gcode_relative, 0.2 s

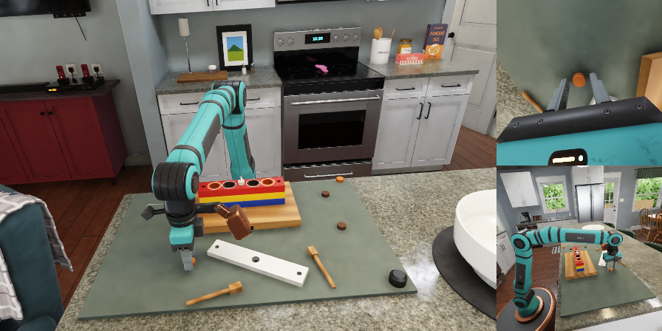R 821 71 33, 0 -1 -100, -95 -31 0, 40. Base. Camera 1345 391 610, -84 -25 -48, -25 97 -5

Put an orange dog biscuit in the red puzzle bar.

G91 G1 X0.3 Y-0.4 Z0.5 A0.0 B0.0 C0.0 S22.8
